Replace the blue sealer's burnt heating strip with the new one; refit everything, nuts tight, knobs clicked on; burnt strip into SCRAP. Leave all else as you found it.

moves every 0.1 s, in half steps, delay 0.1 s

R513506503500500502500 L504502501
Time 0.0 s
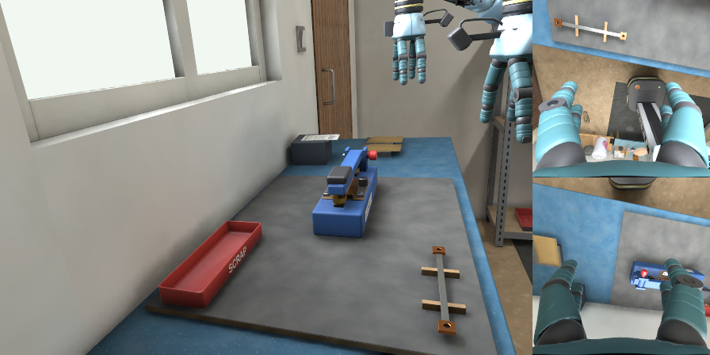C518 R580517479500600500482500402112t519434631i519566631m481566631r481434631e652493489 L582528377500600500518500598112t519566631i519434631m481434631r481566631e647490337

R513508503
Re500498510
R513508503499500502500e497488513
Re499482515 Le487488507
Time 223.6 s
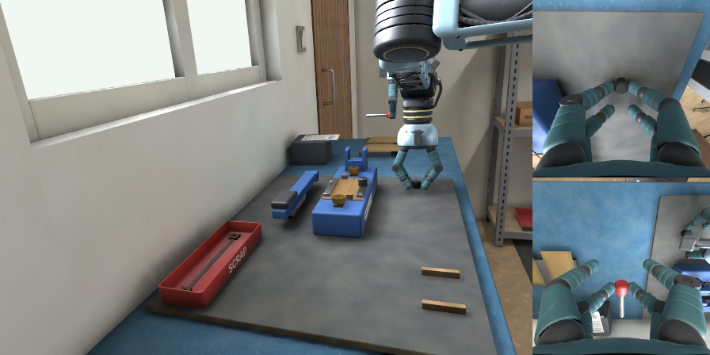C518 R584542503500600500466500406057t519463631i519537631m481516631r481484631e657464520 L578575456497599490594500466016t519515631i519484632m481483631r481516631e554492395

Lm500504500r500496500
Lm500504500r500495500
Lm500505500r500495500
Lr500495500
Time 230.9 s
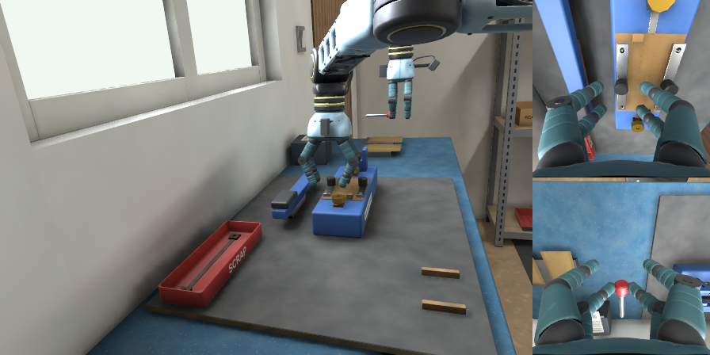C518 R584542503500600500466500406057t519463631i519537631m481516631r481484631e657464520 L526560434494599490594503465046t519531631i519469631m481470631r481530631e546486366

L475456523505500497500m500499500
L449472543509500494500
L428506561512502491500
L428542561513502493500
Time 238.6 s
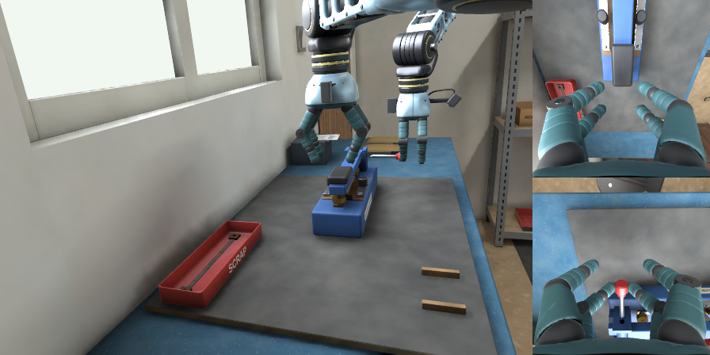C518 R575557456500600500466500406057t519463631i519537631m481516631r481484631e629466499 L525541409500600500594500466044t519530631i519470631m481470631r481530631e552482336

R494496501
R495498503
R493500506
R491500506
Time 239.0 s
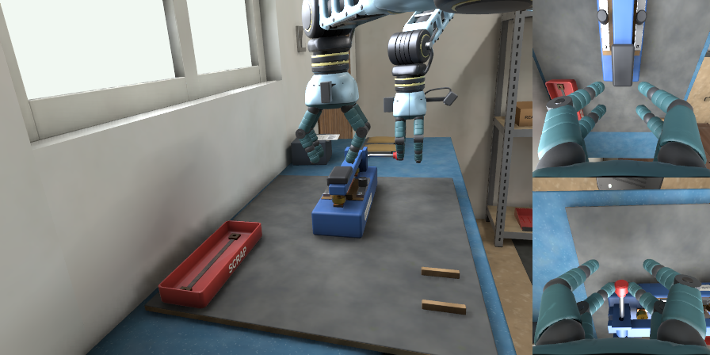C518 R573557456501600500465500406057t519463631i519537631m481516631r481484631e628467499 L525541409500600500594500466044t519530631i519470631m481470631r481530631e552482336

R491500506
R491500504
R491500504
R491500506
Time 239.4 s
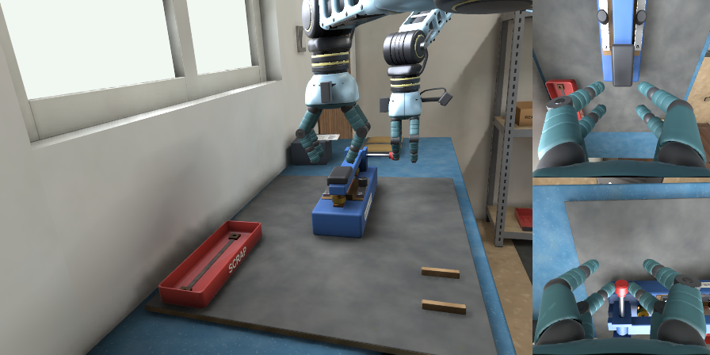C518 R571557457501600500465500406057t519463631i519537631m481516631r481484631e627468499 L525541409500600500594500466044t519530631i519470631m481470631r481530631e552482336

R491500506
R491500506
R493500504
R493500504
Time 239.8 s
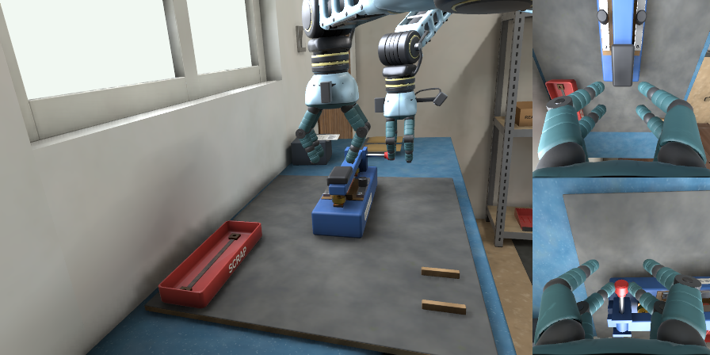C518 R569557458501600500465500406057t519463631i519537631m481516631r481484631e627468498 L525541409500600500594500466044t519530631i519470631m481470631r481530631e552482336

R491500506
R491500506
R491500506
R491500504
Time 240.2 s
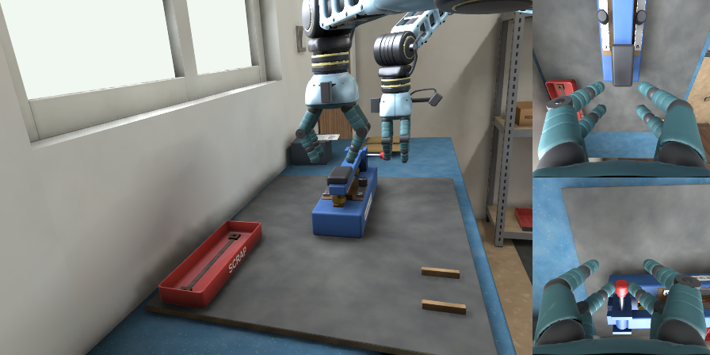C518 R567557459501600500465500406057t519463631i519537631m481516631r481484631e626469498 L525541409500600500594500466044t519530631i519470631m481470631r481530631e552482336

R491500504
R491498506
R493500506
R493500506
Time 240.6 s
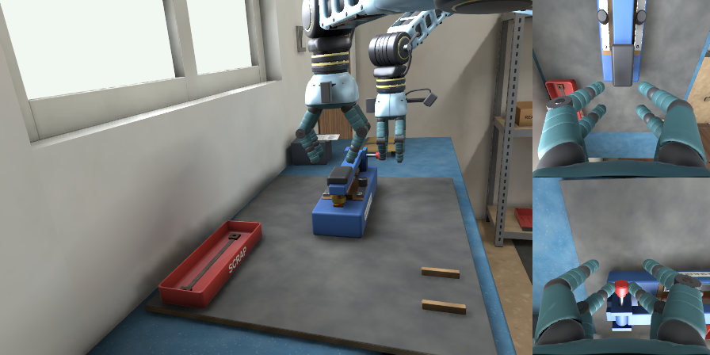C518 R565557460501600500465500406057t519463631i519537631m481516631r481484631e625470497 L525541409500600500594500466044t519530631i519470631m481470631r481530631e552482336

R491500506
R491500504
R491500504
R491500504
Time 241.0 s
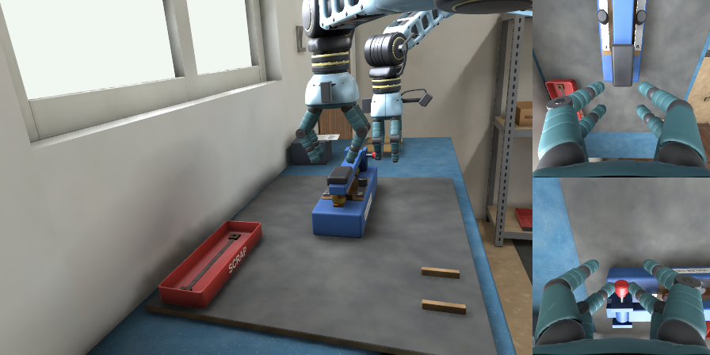C518 R562557460501600500465500406057t519463631i519537631m481516631r481484631e624471497 L525541409500600500594500466044t519530631i519470631m481470631r481530631e552482336

R491498506
R491498506
R493500506
hold
